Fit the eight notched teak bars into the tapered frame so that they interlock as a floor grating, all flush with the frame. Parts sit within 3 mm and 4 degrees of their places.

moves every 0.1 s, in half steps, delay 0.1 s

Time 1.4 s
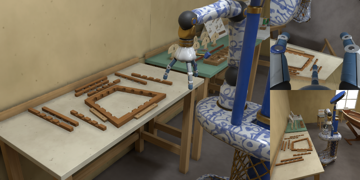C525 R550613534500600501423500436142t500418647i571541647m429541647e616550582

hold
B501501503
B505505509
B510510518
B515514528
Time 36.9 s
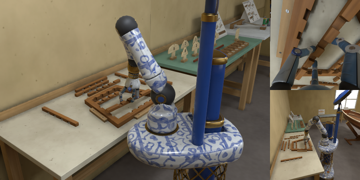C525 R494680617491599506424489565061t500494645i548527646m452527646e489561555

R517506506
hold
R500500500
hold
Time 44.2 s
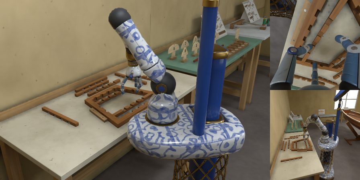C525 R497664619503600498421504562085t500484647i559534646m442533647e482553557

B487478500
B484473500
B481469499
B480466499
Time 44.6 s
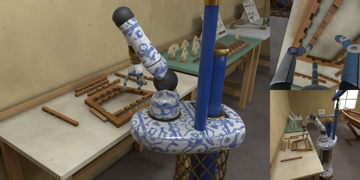C525 R501664630503600498421504562085t500484647i559534646m442533647e486553568

B479464499
B478463499
B478463500
B478463500
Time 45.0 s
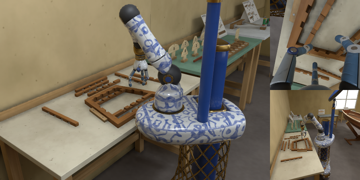C525 R508664647503600498422504562085t500484647i559534646m442533647e493553585

B479465499
B482469499
B484473500
B487478500
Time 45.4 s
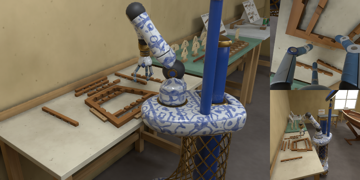C525 R515665664503600498422504562085t500484647i559534646m442533647e500553602

B490484500
B494489500
hold
hold
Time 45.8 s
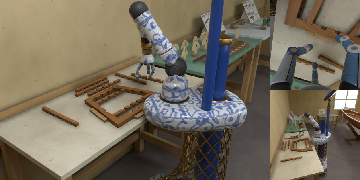C525 R518664672503600498422504562085t500484647i559534646m442533647e503553610

hold
hold
hold
hold
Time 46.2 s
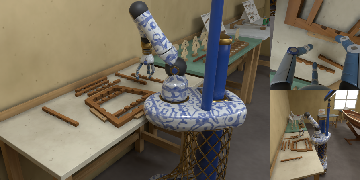C525 R518664672503600498422504562085t500484647i559534646m442533647e503553610

R500502512500502500500
R500506526500506500500
R501510536500516500500
R502510539502524501500
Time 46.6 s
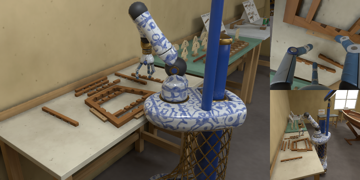C525 R518665675503600498423504564085t500484647i559534646m442533647e502554612

R502510542502528501500
R502512542502532501500
R501512540502534501500
R500510538502534501500
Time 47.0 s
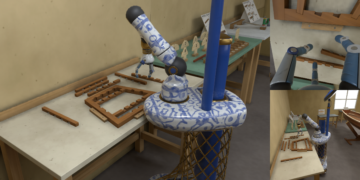C525 R518668684503600497439504579085t500484647i559534646m442533647e498560620

R501510536502534501500e485532528
R503510537502534501500e486532527
R501508536502534501500e490528527
R502508534502534501500e493526526
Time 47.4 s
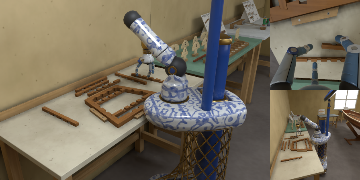C525 R519670693502600497462503592085t500484647i559534646m442533647e495567627

R501510533502534501500e494526525
R501510533502534501500e495526523
R501508533502534501500e495526523
R502508534502534501500
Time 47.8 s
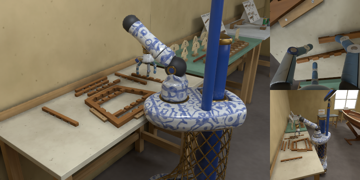C525 R519672700501600497488503599085t500484647i559534646m442533647e493574633

R502510534502534501500
R502512534502534501500
R501512536503534499500
R501510536503534499500
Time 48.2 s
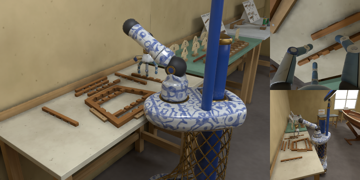C525 R519675708500600498515502599085t500484647i559534646m442533647e493580639

R502510539502534501500
R502512542502532501500
R501514540503528499500
R499512535503524499500e503530521
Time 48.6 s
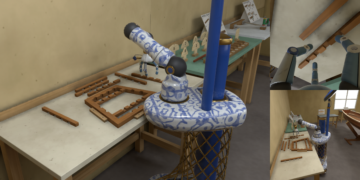C525 R520677717500600498540501592085t500484647i559534646m442533647e495587645

R500508526502520501500e502526515
R501508522502514501500e506516513
Re505506508
hold
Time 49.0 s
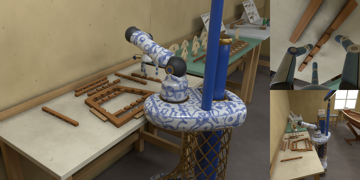C525 R520680723500600499554500584085t500484647i559534646m442533647e496592650

R500498500
hold
R503500499
R510506495500502500500
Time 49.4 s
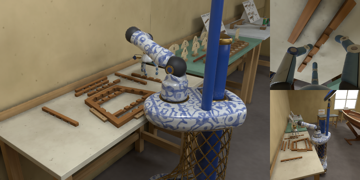C525 R520680724500600500554500584085t500484647i559534646m442533647e496592650

R521510492
R527512491501502498500
R528514489501502498500
R516526493
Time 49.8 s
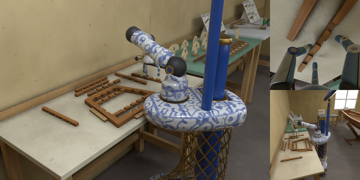C525 R524682722500600500555500584085t500484647i559534646m442533647e497592650

R506536499
R500532500
R500520500
R501510498
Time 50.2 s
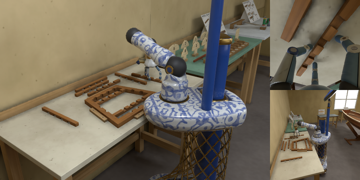C525 R526688722501600500555500583085t500484647i559534646m442533647e497595651

hold
hold
hold
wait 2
R501500503
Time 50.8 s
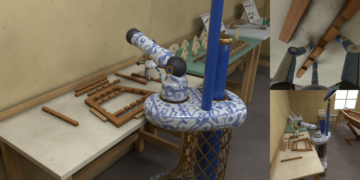C525 R526690721501600500555499583085t500484647i559534646m442533647e497595652

hold
hold
hold
Rt500513497i490494501m510495500
hold
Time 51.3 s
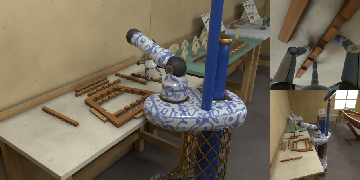C525 R526690722501600500555499583084t500485647i559534646m442533647e497595652

Ri491495500
Rt500506498i496497500
Rt500507496i495496499m503497500
Rt500509495i494494499m504495500
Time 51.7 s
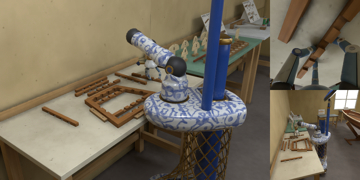C525 R526690722501600500555499583065t500495645i550530647m450530647e497595652

Rt500510494i493492499m505493500
Ri493491500m506491500
Ri494490500m507489500
Rt500509495i495489500m507488499
hold
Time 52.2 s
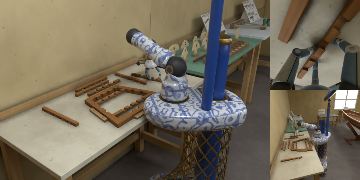C525 R526690722501600500555499583062t500496644i548529646m451530647e497596652

hold
R500490500
R500480500
R500470500e497492493
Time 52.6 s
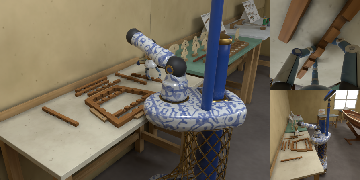C525 R526689722501600500555499583061t500495645i548528646m452528646e497595652

R498464496
R491462480500496500500
R484462462500488500500
R472476438501480498500
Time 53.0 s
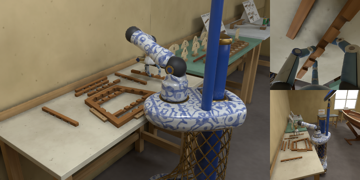C525 R525682720501600500554499584061t500495645i548528646m452528646e496591649

R464490421501472498500
R462496417501468498500e467460428
R464500421501466498500e472464431
R467500425501464498500e482464435
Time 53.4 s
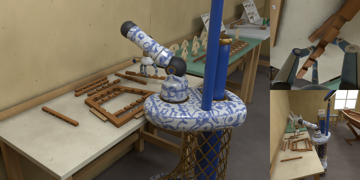C525 R518678705501600503537497593061t500495645i548528646m452528646e489581635

R469500429503466499500e490464437
R471500430503466499500
R471500433501466498500
R474500436501466498500
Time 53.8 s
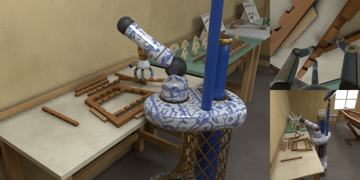C525 R511679688500600506510494599061t500495645i548528646m452528646e487572620

R472500438500466500500
R472498438502466501500
R472498438502466501500e511472448
R472500435502466501500
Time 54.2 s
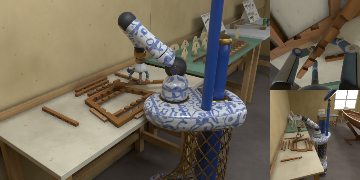C525 R504679674498600507483492598061t500495645i548528646m452528646e489564609

R472500435502466501500
R474500436502468501500
R470500434502466501500
R469498432502466501500
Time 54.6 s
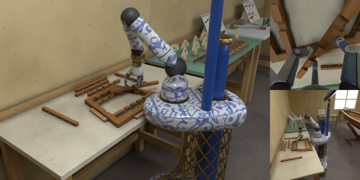C525 R498679660495600509458490590061t500495645i548528646m452528646e494558598

R469498429502466501500
R467500425501466503500e528478459
R467500425501468503500
R470502427500472500500
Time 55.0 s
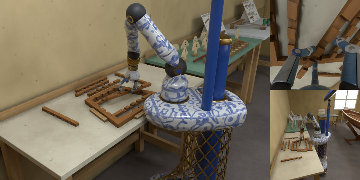C525 R491679644492599509436488576061t500495645i548528646m452528646e500552588

R473506434499476502500
R477510450499484502500
R486510470499490502500
R493506484
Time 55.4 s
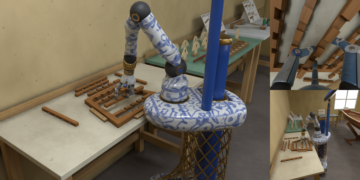C525 R484680630490599508423487563061t500495645i548528646m452528646e504550582

R499500494500498500500
R500498500
hold
hold
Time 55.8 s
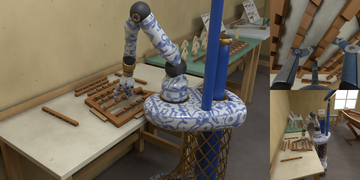C525 R483681628489599508422487561061t500495645i548528646m452528646e505550582

R505504503497502498500
R510508504495502497500
R507510504498500496500
R503508502
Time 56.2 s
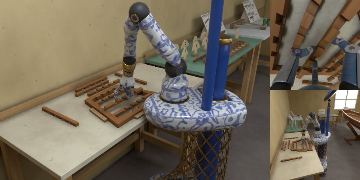C525 R484682628490599506422489562061t500495645i548528646m452528646e503550583

R500506500
R500506500
hold
R501500503
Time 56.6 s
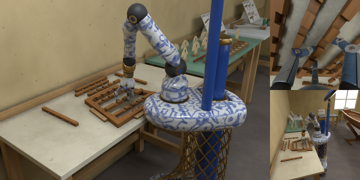C525 R485684628492599506422490562061t500495645i548528646m452528646e501552583

hold
R502500501
R502500501501500498500
R503500499499500497500
